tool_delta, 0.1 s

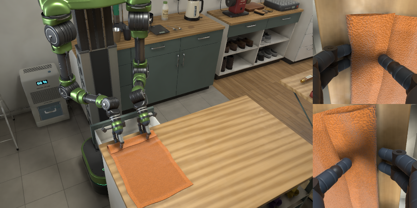R -183 1080 1002, 7 99 -14, -45 16 88, 39, tips 0 -28 145, 12 28 146, -12 27 147. L -39 1080 1073, 7 99 -14, 45 -16 -88, 39, tips 0 28 145, 12 -28 146, -12 -28 146. Base. Camera 1901, 1 62 78, 100 -2 0

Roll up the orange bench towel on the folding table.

R500496501502500500494t500505499i500496499m500496499 L500504501497500500489t500494498i500505499m500505499 B500500500
